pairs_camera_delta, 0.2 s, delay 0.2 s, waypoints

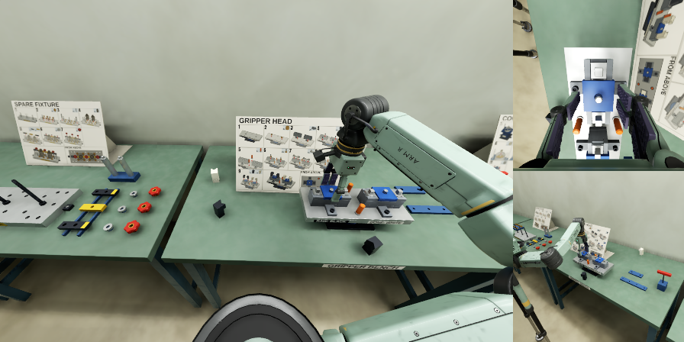R 239 55 542, 0 76 66, 3 -66 76, 61. Base. Head 1 41. Camera 536, 0 -76 -65

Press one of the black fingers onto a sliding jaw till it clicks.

position x=-29 y=-20 z=-17 rotation rx=-0.2 ry=+0.0 rz=-0.1 grip=-17 | base forward=+0 left=+0 turn_left=+0.0
